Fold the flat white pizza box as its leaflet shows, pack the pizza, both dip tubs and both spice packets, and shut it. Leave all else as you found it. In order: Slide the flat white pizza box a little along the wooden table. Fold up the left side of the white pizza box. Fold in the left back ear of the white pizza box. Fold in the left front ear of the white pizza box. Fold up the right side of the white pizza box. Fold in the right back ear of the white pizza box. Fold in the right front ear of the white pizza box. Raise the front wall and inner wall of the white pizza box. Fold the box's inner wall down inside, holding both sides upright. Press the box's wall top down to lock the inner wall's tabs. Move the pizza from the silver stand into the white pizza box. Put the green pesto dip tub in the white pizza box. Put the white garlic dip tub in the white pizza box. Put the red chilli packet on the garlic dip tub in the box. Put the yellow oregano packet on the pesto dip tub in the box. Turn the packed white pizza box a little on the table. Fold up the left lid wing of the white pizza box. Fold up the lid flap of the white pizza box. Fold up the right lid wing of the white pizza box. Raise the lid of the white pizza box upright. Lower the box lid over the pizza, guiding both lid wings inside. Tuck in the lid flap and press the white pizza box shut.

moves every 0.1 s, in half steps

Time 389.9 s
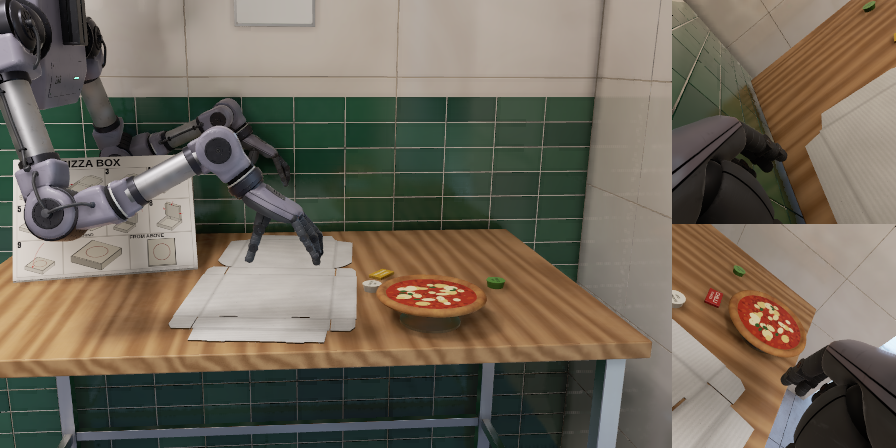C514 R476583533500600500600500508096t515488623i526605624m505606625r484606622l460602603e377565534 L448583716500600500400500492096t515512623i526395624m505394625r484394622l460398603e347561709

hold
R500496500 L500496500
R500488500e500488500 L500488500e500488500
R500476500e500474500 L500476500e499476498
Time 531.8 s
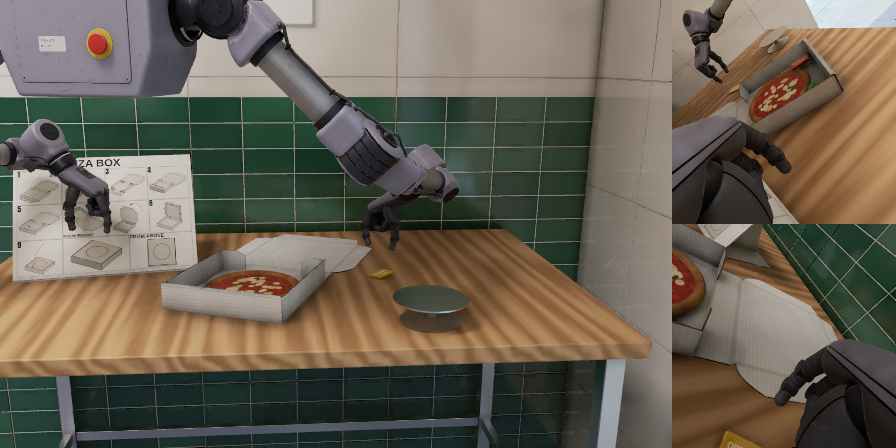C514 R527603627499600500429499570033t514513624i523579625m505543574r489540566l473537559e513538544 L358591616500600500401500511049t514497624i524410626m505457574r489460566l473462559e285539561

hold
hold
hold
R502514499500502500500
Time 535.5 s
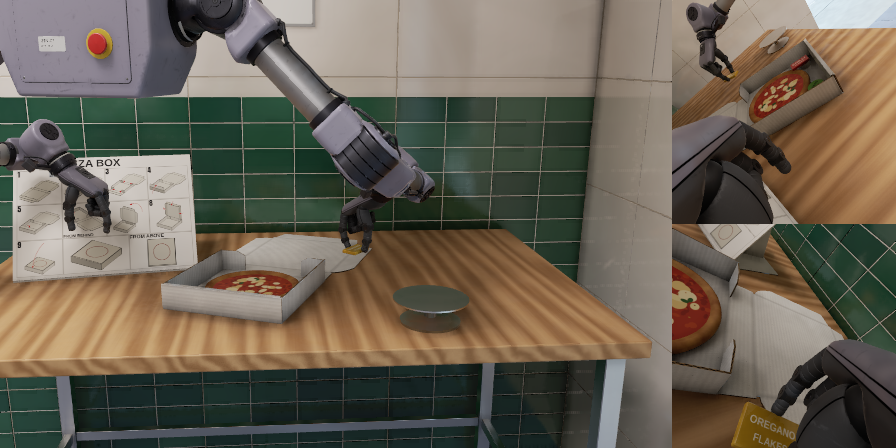C514 R509602619501600500432501573019t514523624i522568625m505544563r488542556l472539551e512538530 L358591616500600500401500510049t514497624i524410626m505457574r489460566l473462559e285538561

R404500453
R404500453
R401500452500498503500
R402500454
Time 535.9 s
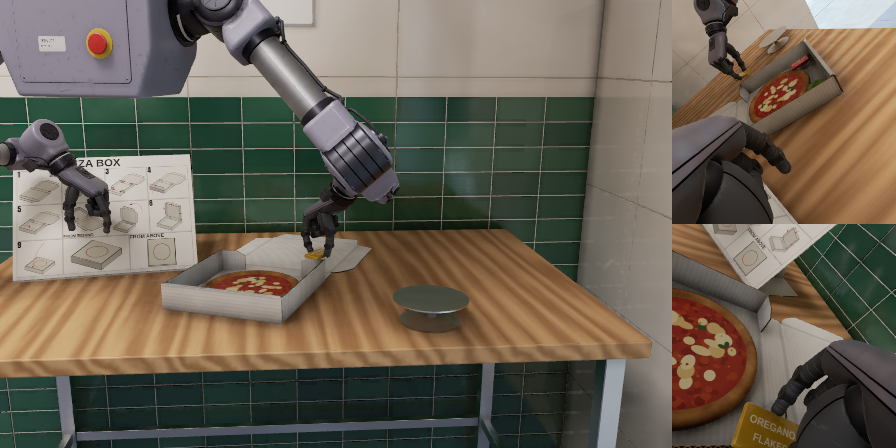C514 R488602608501600500431501572019t514523624i522568625m505544563r488542556l472539551e508537517 L358591616500600500401500510049t514497624i524410626m505457574r489460566l473462559e285538561

R403500456
R402498454t502510498r500501499l500501500
R404498453
R405500454
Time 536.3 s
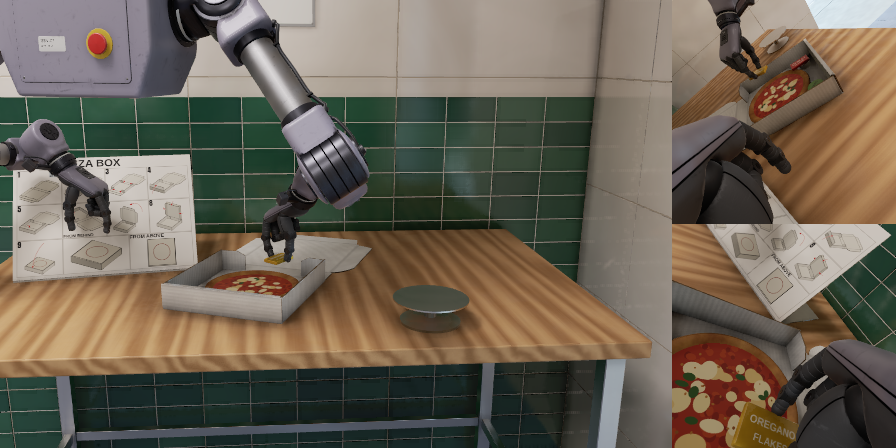C514 R466602598501600500431501572018t514523624i522568625m505544563r488543555l472540551e498539507 L358591616499600500401500510049t514497624i524410626m505457574r489460566l473462559e285538561

R405500454
R405498454
R405498454
R403500456500498500500
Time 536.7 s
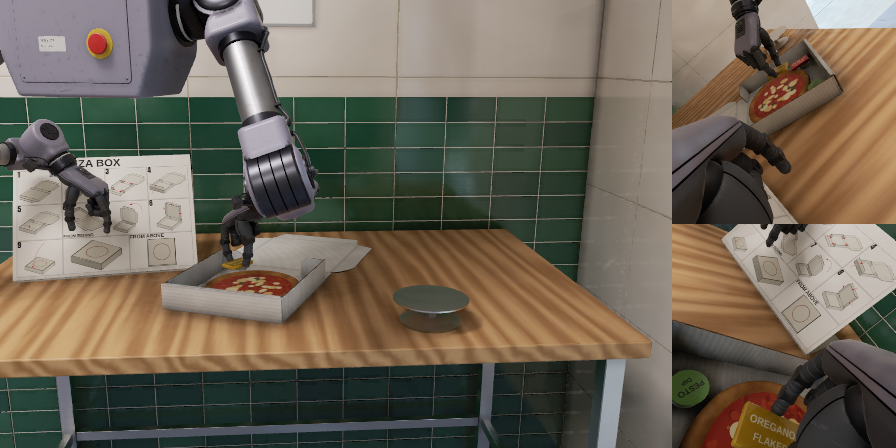C514 R445602588501600500431501572018t514523624i522568625m505544563r488543555l472540551e478543496 L358591616499600500401500510049t514497624i524410626m505457574r489460566l473462559e285538561

R410500458
R422498462
R444498473
R464500484
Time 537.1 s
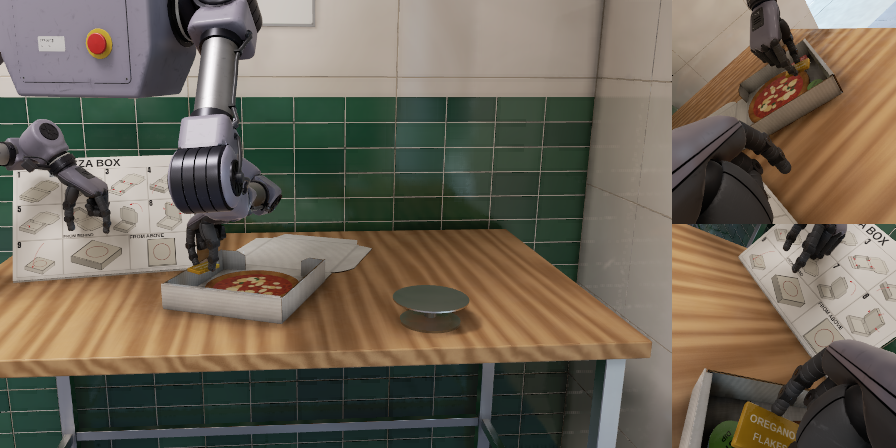C514 R430602581501600500431501572018t514523624i522568625m505544563r488543555l472540551e452541488 L358591616499600500401499510049t514497624i524410626m505457574r489460566l473462559e285538561

R483500493
hold
hold
R500500500
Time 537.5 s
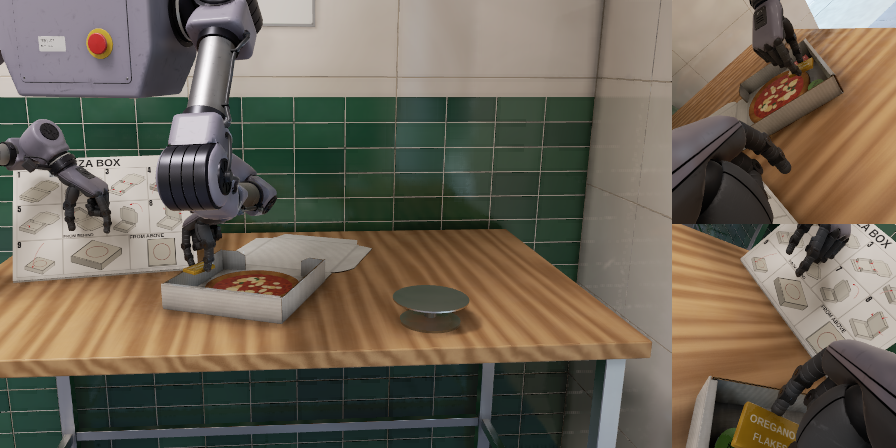C514 R428602580501600500430501572018t514523624i522568625m505544563r488543555l472540551e448540487 L358591616500600500401500510049t514497624i524410626m505457574r489460566l473462559e285538561

R499504498
R500522500
R500540500t503509498
R498552501
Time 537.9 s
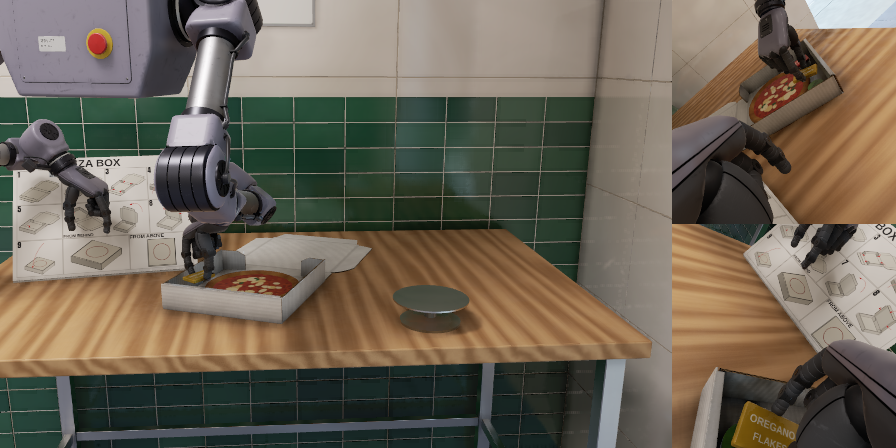C514 R428608580501600500430501572019t515523624i522568625m505544563r488543555l472540551e447540488 L358591616500600500401500510049t514497624i524410626m505457574r489460566l473462559e285538561

R500556500
R502544499
R500526500t501507499i499493499
Rt500502500i500498500
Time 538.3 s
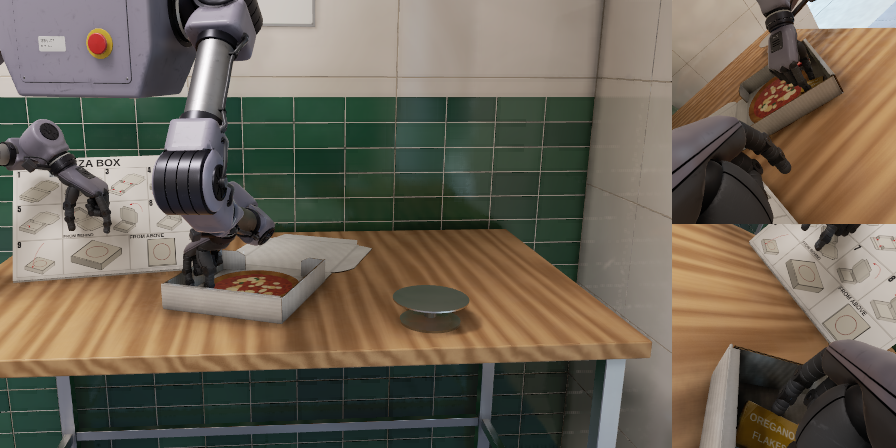C514 R428616580501600500430500572019t516522624i522568626m505544563r488543555l472540551e445542490 L358591616500600500401500510049t514497624i524410626m505457574r489460566l473462559e285538561

R500502500t500499500i500500499
Ri500501500
Rt500499500i500501500
Ri500501500
Rt500497500i500503500
hold
Ri500503500m500500502r500499502l500499501
Rm500499506r500499505l500499504
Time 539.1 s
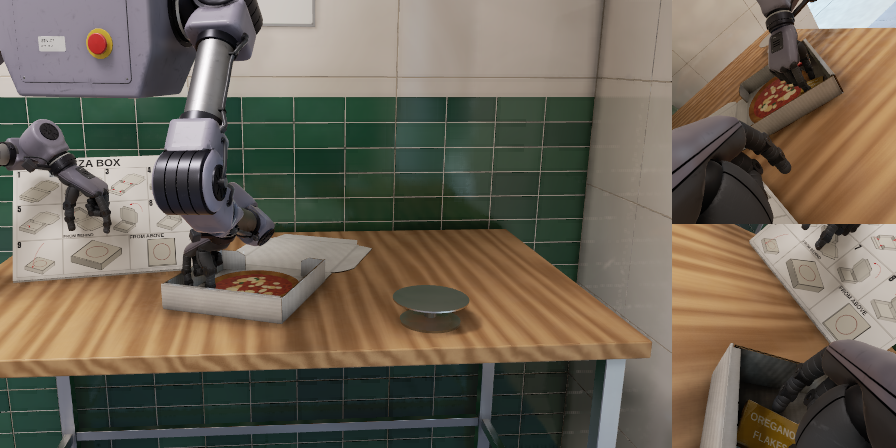C514 R428616580501600500430501572025t515518624i523573626m505544563r488543556l472540551e445542490 L358591616500600500401500510049t514497624i524410626m505457574r489460566l473462559e285538561

Rm500498507r500499505l500499504
Rm500499507r500499505l500499505
Rm500500505r500499505l500499504
Rr500499505l500499504
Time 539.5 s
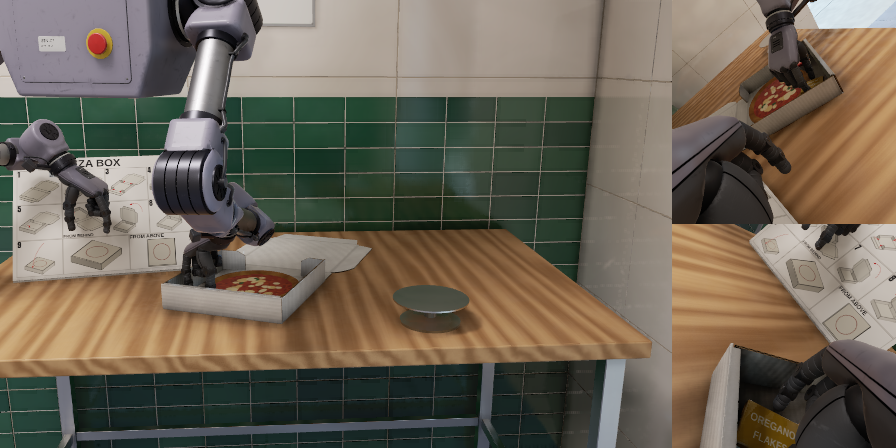C514 R428616580501600500430501572025t515518624i523574626m505543571r488541562l473538556e445542490 L358591616500600500401500510049t514497624i524410626m505457574r489460566l473462559e285538561

Rm500501502
R500496500t500501500
R500476500
R502454499500498503500
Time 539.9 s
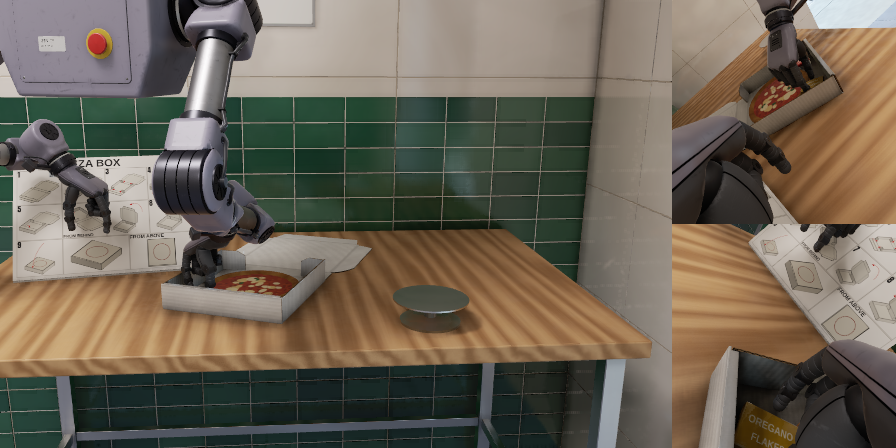C514 R428614580501600500431500572025t515518624i523574626m505544574r489541566l473538559e446542489 L358591616500600500401500510049t514497624i524410626m505457574r489460566l473462559e285538561

R502438499
R502434499
R499456498
hold
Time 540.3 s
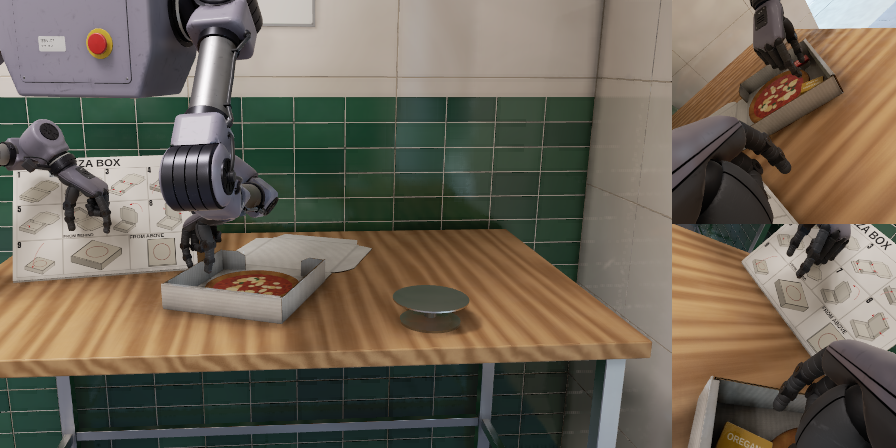C514 R428601580500600500430500571025t515519624i523574626m505544574r489541566l473538559e449540487 L358591616500600500401500510049t514497624i524410626m505457574r489460566l473462559e285538561

hold
hold
Ri500501500
Rt499496500i500505501
Rt499487501i501515502
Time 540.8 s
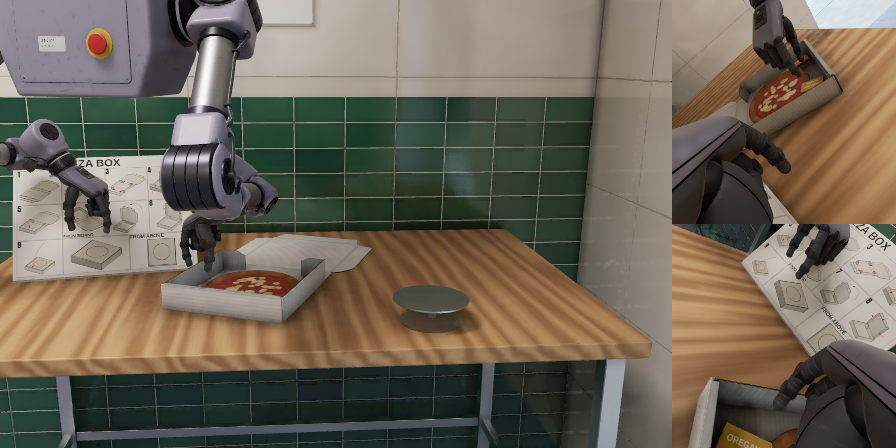C514 R428601580499600500430500571029t515517625i523577626m505544574r489541566l473538559e449540487 L358591616500600500401500510049t514497624i524410626m505457574r489460566l473462559e285538561

Rt500477501i502523501
Rt500474499i502524498
Rt501482497
Ri501507498
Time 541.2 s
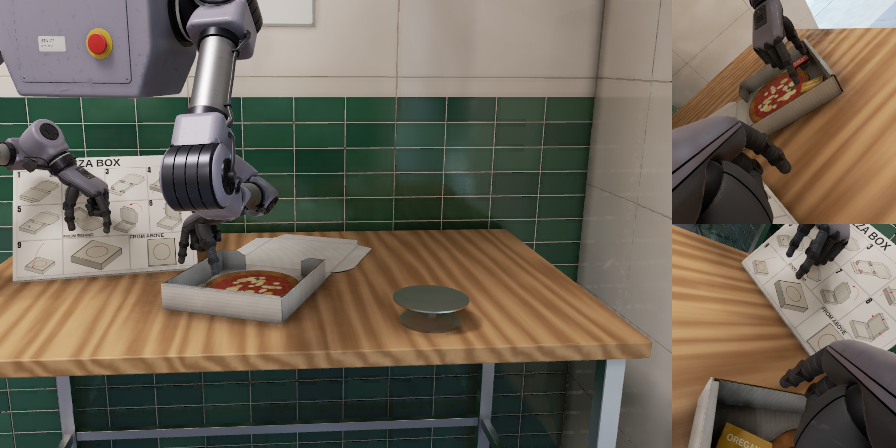C514 R428601580499600500430500571067t515491624i526603625m505544574r489541566l473538559e449540487 L358591616500600500401500510049t514497624i524410626m505457574r489460566l473462559e285538561

hold
hold
hold
R500498510501494502500t500508502i500497501 L503502498500498497500
R500498522503486505500t500510502i500494501 L507504495501494494500
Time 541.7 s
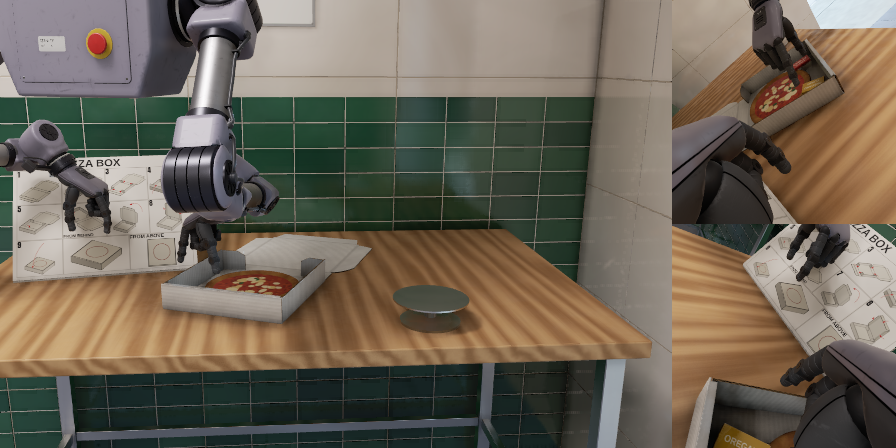C514 R428601582499600500427499569067t515492624i526603625m505544574r489541566l473538559e449541488 L359591616501600500400501509049t514497624i524410626m505457574r489460566l473462559e285538561

R502496538504474509500i499491501 L511506495500492490500
R503494549504464512500t500505500i499490500 L516506491501490487500
R504494561503458515500t500503500i500496500 L519510489501488484500
R504494565504454517500t500503500i500496500 L521512488500486483500
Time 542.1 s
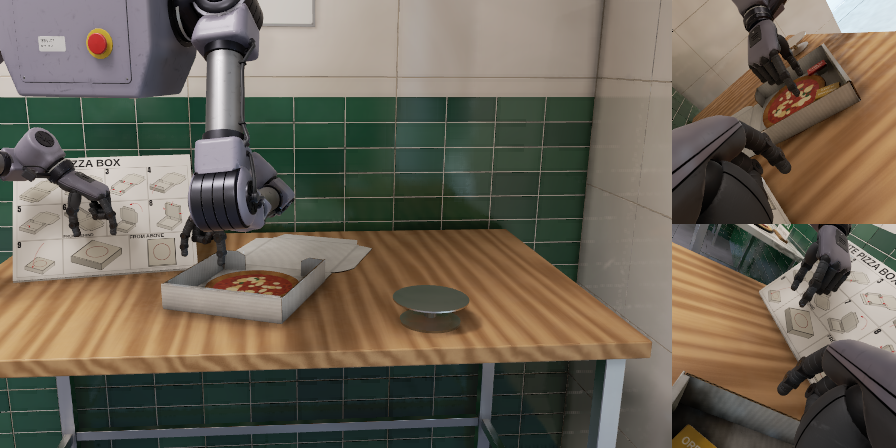C514 R428600593488599502412489546054t516499625i525593626m505544574r489541566l473538559e455551502 L363593614511599501401511501049t514497624i524410626m505457574r489460566l473462559e286538556

R504492568505452518500i500500499 L521512488500484483500
R504492568504452517500t500510501i499489501m500500499r500500499l500500499 L521510488502486482500
R502494569504452517500t499500500i500499500m500500501r500499500l500499500 L520512486502486482500
R502494569504452517500t500499500i500499500l500500501 L520512486502486482500
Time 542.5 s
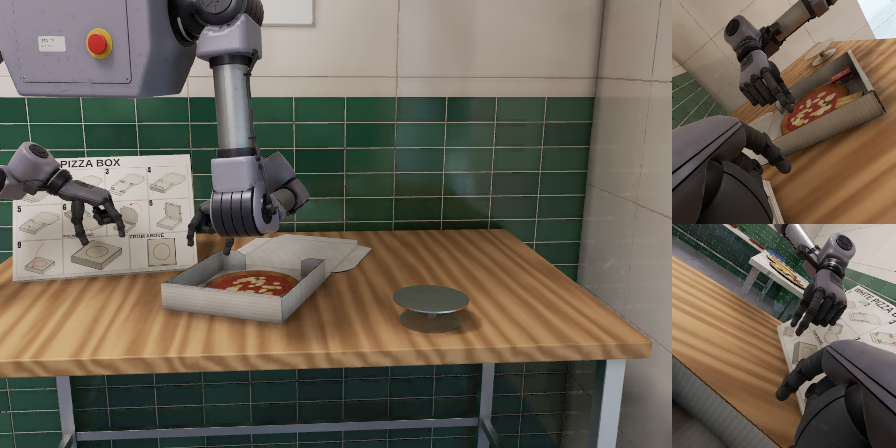C514 R429599606477597500404477515045t515505625i524586626m505544574r489540565l473538559e458561528 L367595611522597503403523491049t514497624i524410626m505457574r489460566l473462559e290539547

R503494564506456515500t500510500i499488499m500500499r500500499l500500499 L520510486501488484500
R503494557505462514500t500498499i500501499m500499500r500500501l500501500 L518510487500488486500
R501496540502470510500t500497499i500502500r500500501 L513506491499490488500
R500496527502480506500t500494499i501509500m500500501r500500501l500500501 L508504494500494493500
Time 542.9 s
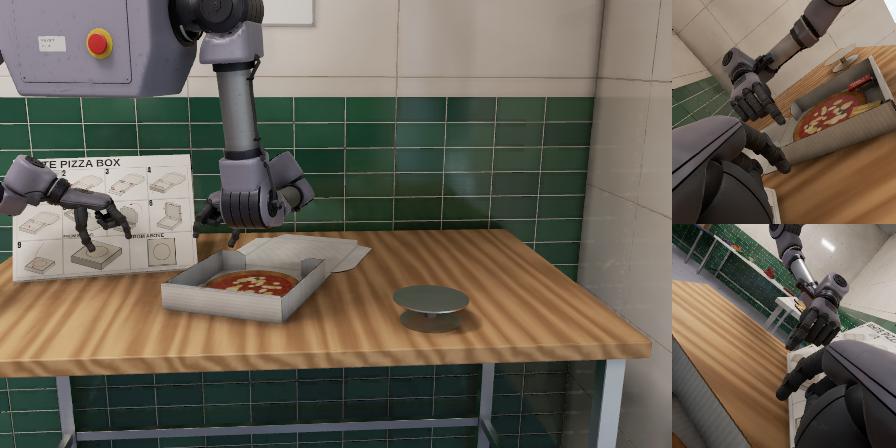C514 R429597618467594495407467486046t515504625i524586626m505543574r489540566l473538559e459563550 L371597609532594506407533483049t514497624i524410626m505457574r489460566l473462559e296540539

R499498513t500499500
Ri500502500
hold
R500502500
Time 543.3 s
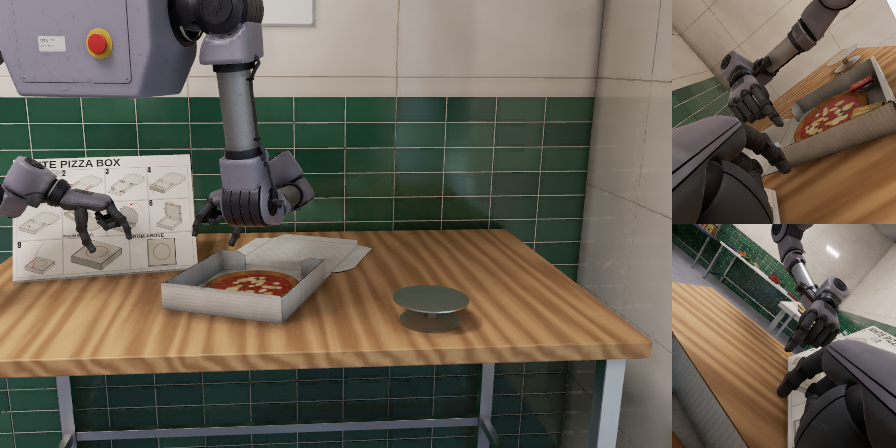C514 R429597619467594494408466483049t515503625i524590626m505544575r489540566l473538560e459563553 L372597609533594506408534482049t514497624i524410626m505457574r489460566l473462559e296540538

B500499499
B501497492
B503493479
B505488464
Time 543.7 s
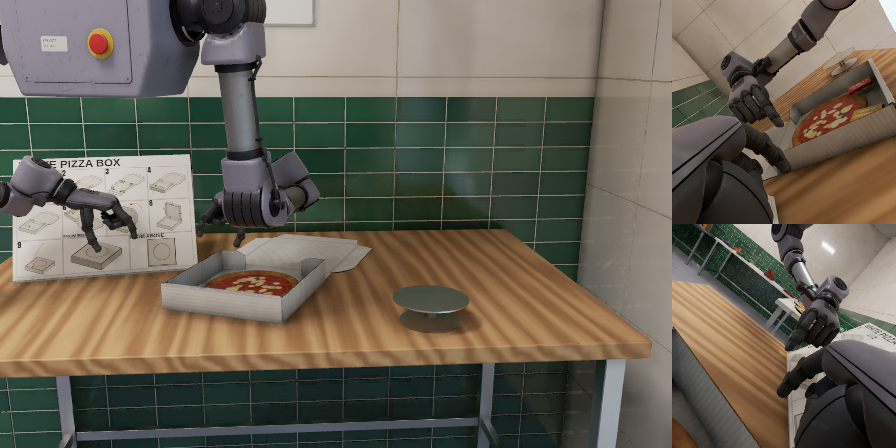C514 R433597618466594495407466487049t515503625i524590626m505544575r489540566l473538560e460563551 L376597610534594505407534486049t514497624i524410626m505457574r489460566l473462559e298540541

B507484451
B508480440
B509478433
B510476428
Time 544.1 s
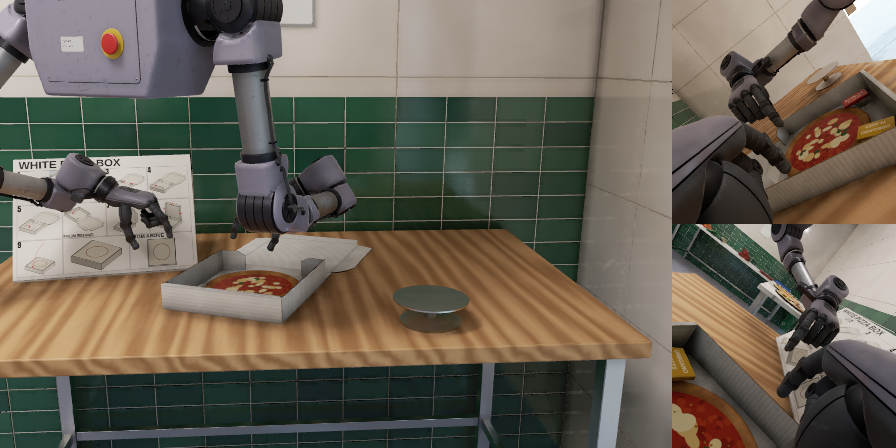C514 R456597611466594502406466505049t515503625i524590626m505544575r489540566l473538560e468563541 L398597614534594498406534504049t514497624i524410626m505457574r489460566l473462559e307540559

B510476428
B508479434
B507481441
B507484450
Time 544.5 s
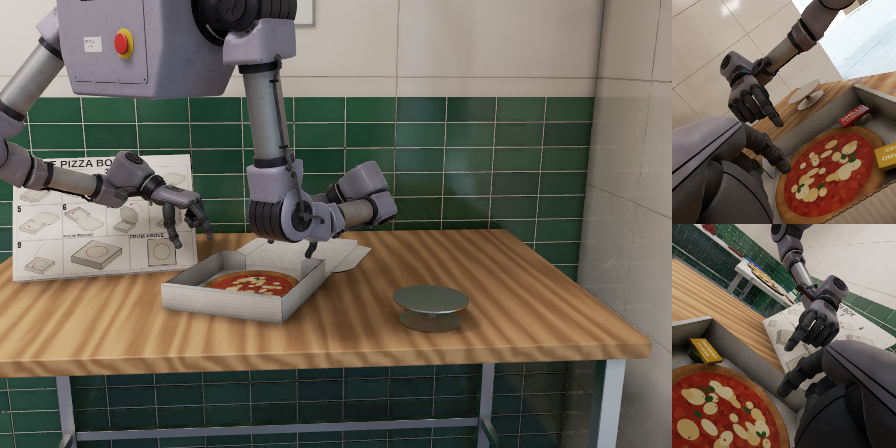C514 R475597601467594508408466521049t515503625i524590626m505544575r489540566l473538560e476563528 L418597613533594492408534521049t514497624i524410626m505457574r489460566l473462559e321540579

L500500500 B506488462
B503493477
hold
hold
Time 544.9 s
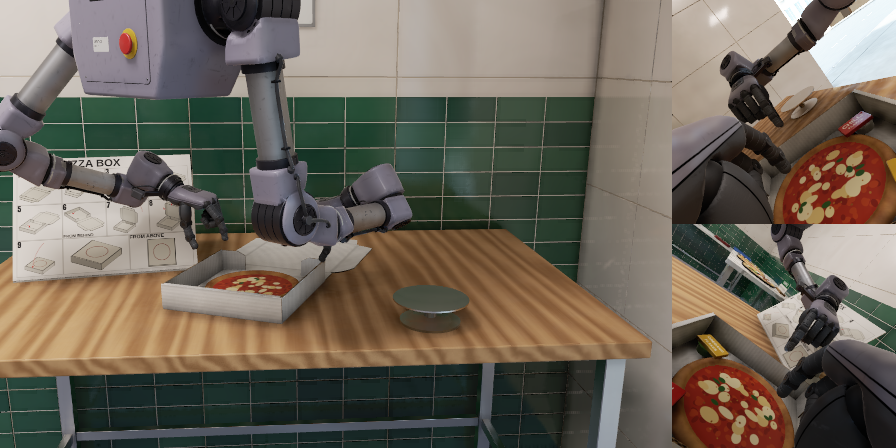C514 R482597595468594510410466528049t515503625i524590626m505544575r489540566l473538560e478563522 L427597612532594490410534528049t514497624i524410626m505457574r489460566l473462559e328540585

hold
hold
hold
hold
hold
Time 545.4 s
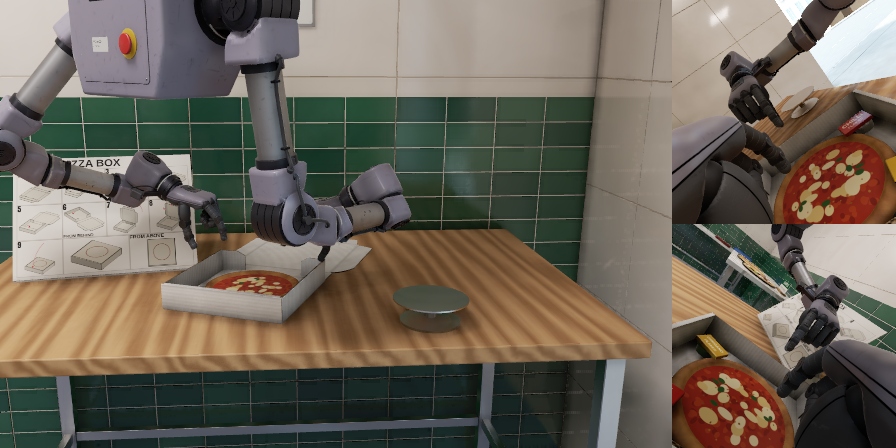C514 R482597595468594510410466528049t515503625i524590626m505544575r489540566l473538560e478563523 L427597612532594490410534528049t514497624i524410626m505457574r489460566l473462559e327540585

R497530500 L500530497
R494560499 L504560495
R486558500 L514558492
R477542506500500500500 L524542493
